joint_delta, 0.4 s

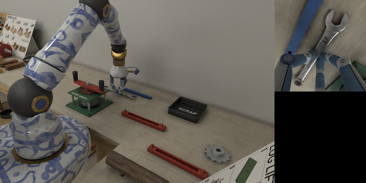R joints -6 43 23 92 -20 49 -156, 534 189 20, 0 0 -100, -98 -21 0, 5, tips 0 -18 145, 5 3 146, -6 3 146. Torso joints 534. Base. Camera -86 -556 517, 63 63 -46, 71 -70 3

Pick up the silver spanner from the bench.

R502494503497503509498496t500508496i487493492m513494492 B500500500
